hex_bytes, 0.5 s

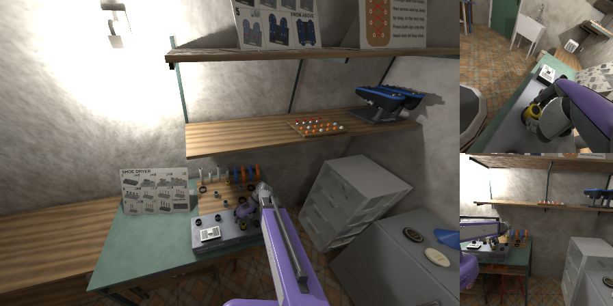R 73 810 432, 2 98 -18, -97 -3 -24, 19, tips 16 30 121, 25 64 123, 7 63 122, -8 29 64, -17 31 56. Base. Camera 922, 0 60 80, 100 0 0

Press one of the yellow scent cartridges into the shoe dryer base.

811800795800800800F387E175F86C81386381F80484D829800800800800800800800800800
